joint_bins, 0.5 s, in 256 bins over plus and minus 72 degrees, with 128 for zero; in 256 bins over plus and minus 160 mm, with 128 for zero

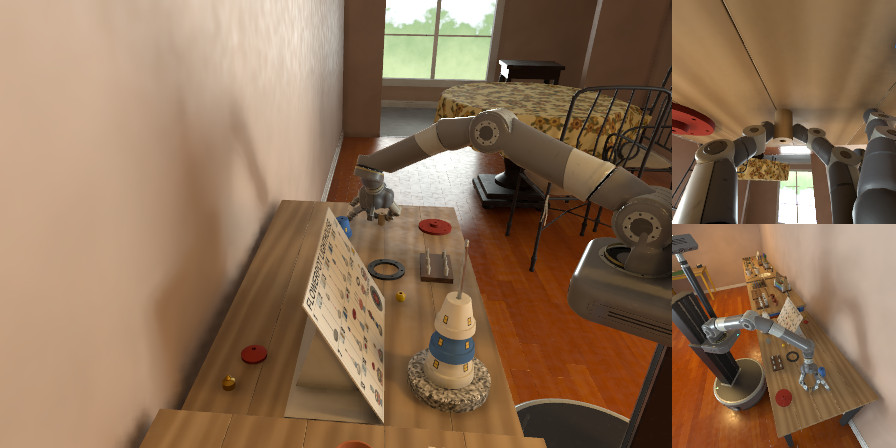R joints 7 66 6 56 -68 66 -9, 820 -209 36, 14 -57 -81, 97 24 0, 20, tips 0 -24 175, 30 109 169, 0 20 178, -30 110 168. Torso joints 645. Base. Camera 72 1185 759, 50 -75 -43, -83 -56 1

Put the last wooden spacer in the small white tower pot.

127 120 128 135 129 129 127 8 128 128 128 128 121 132 128 128 128 128 120 132 128 128 128 128
